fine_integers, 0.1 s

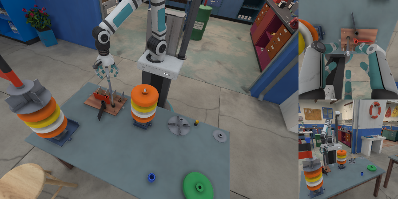R 420 -197 335, 0 0 -100, -80 -61 0, 77, tips 0 -53 147, 40 -13 147, 25 35 147, -26 35 147, -42 -13 147. Base. Camera 1009 274 913, -65 -19 -74, -37 93 8
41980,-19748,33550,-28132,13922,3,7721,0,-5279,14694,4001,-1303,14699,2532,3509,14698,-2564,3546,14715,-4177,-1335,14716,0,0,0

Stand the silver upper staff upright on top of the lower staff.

41993,-19747,33554,-28135,13923,-22,5688,0,-4279,14694,2902,-903,14699,1832,2509,14698,-1864,2647,14715,-3077,-1035,14716,-9,6,0
